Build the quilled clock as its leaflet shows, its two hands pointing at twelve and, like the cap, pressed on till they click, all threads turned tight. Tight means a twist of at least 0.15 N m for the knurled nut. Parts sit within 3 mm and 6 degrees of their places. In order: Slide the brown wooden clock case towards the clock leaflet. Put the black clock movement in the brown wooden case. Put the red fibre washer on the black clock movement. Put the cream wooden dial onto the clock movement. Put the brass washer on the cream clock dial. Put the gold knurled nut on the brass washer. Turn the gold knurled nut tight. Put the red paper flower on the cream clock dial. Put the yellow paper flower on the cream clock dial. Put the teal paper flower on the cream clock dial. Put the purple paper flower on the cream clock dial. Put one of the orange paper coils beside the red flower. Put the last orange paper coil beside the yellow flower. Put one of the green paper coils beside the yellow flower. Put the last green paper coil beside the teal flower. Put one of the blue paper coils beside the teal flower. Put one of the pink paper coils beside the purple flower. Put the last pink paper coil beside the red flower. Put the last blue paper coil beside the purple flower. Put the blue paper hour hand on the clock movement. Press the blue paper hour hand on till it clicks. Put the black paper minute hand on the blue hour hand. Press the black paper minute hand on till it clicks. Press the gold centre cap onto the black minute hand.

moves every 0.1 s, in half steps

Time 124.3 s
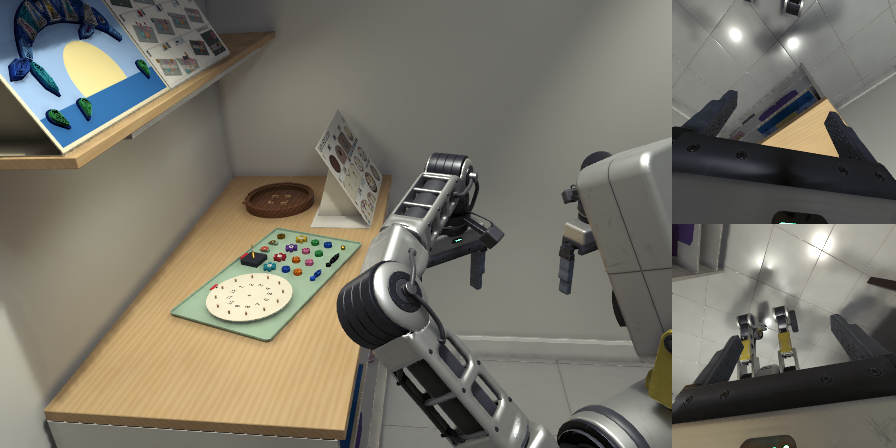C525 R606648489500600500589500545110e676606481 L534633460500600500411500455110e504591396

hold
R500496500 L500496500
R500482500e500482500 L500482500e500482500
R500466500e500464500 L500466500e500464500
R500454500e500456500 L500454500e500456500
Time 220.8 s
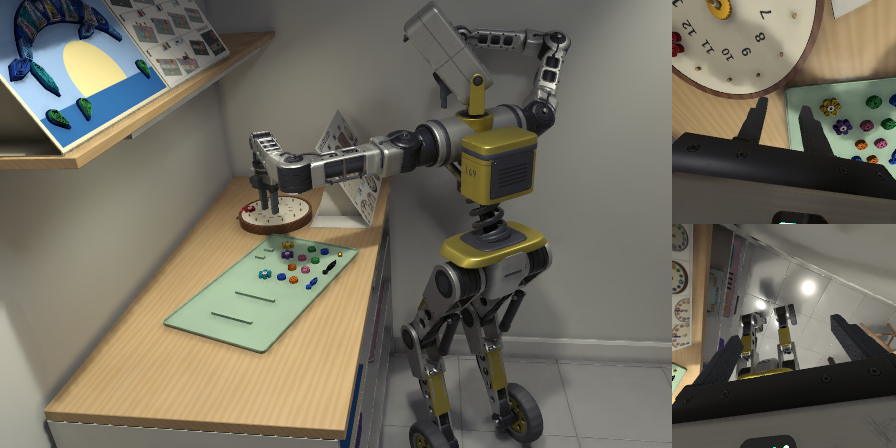C525 R592627735500600500590500543110e663585725 L438679657499600500568501426040e464625593

L559518405500510498500e552548406
L551530418500508498500
L536542440498506498500
L523550460498506498500
L511544478
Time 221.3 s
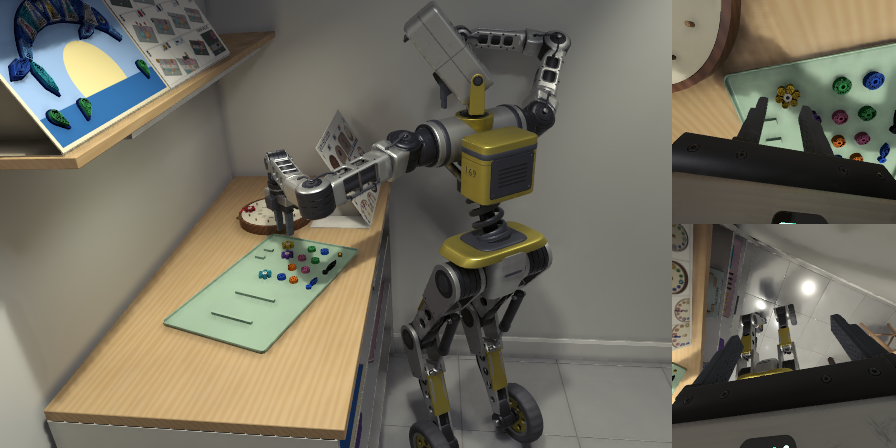C525 R592627735500600500590500543110e663585725 L448689640500600500563500422040e476634574

L505532491500502500500
L502518498500502500500
L500506500
hold
hold
L502514500
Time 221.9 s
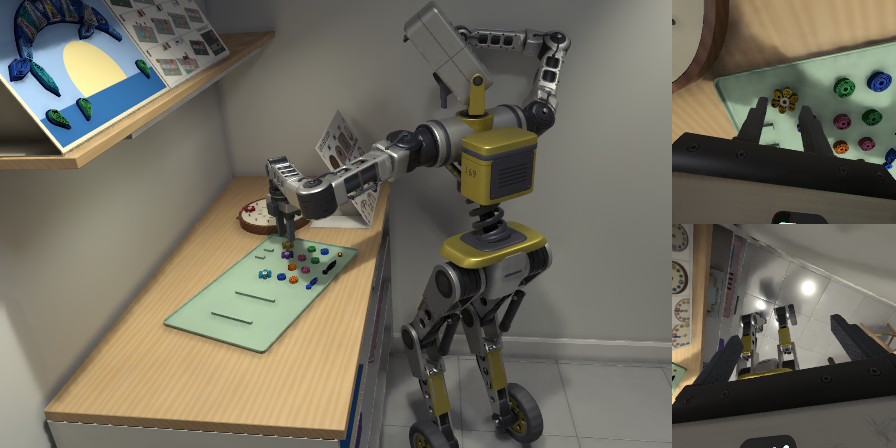C525 R592627735500600500590500543110e663585725 L448692640500600500562500421040e477634574

L502528498500502500500
L500530498
L500522500
L500512500
hold
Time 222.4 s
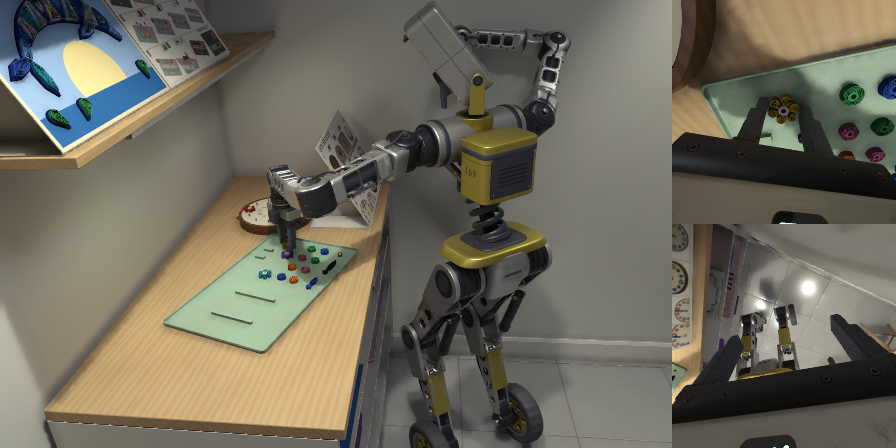C525 R592627735500600500590500543110e663585725 L449698640500600500561500421040e477633574

hold
L500500500500500500491
hold
hold
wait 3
L500476500e502508500
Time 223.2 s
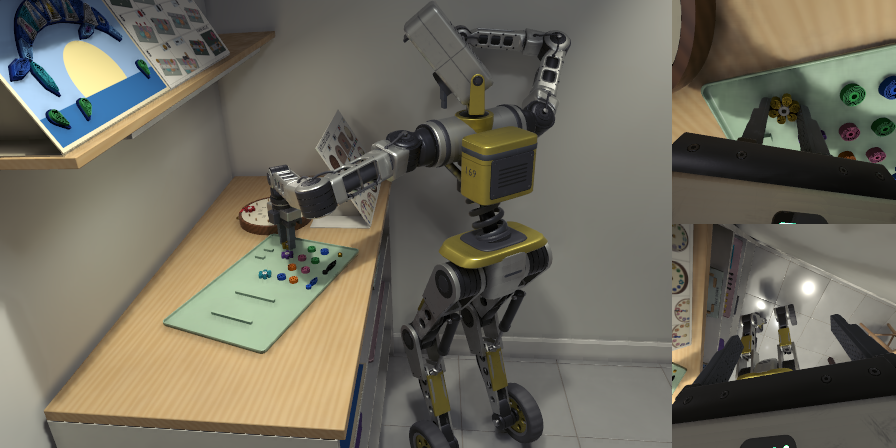C525 R592627735500600500590500543110e663585725 L449698639500600500561500421034e477633574

L499450504e500508502
L497430523500496500500e488498514
L496422545500492500500e470486534
L490438576500492500500e452470561
L486460603500492500500e442460589
